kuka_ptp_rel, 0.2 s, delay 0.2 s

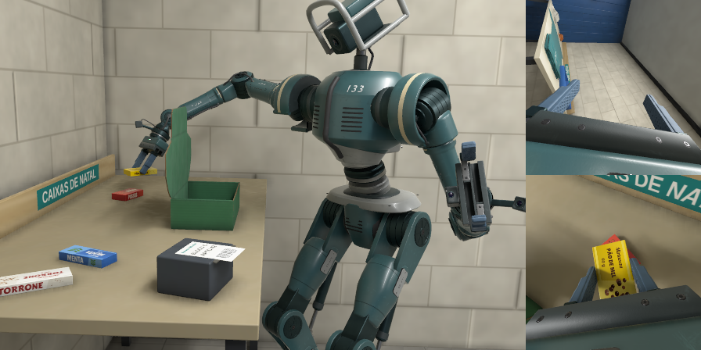R joints 35 104 -65 83 -50 33 -37, 389 -653 99, 58 0 -82, -1 -100 -1, 56. L joints -22 14 41 125 -34 0 -42, 379 521 246, 84 38 39, -26 -36 90, 110. Torso joints 348. Base. Camera 1129 877 388, -64 -75 -18, -76 65 2

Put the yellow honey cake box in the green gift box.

R: PTP_REL {A1 -0.02, A2 -0.08, A3 0.04, A4 -0.10, A5 -0.04, A6 0.05, A7 0.01}
R: GRIP(53.2)
L: PTP_REL {A1 0.03, A2 0.02, A3 -0.06, A4 0.00, A5 -0.02, A6 -0.05, A7 -0.02}
SET_base({forward -8.2, left 32.7, turn_left -2.29})
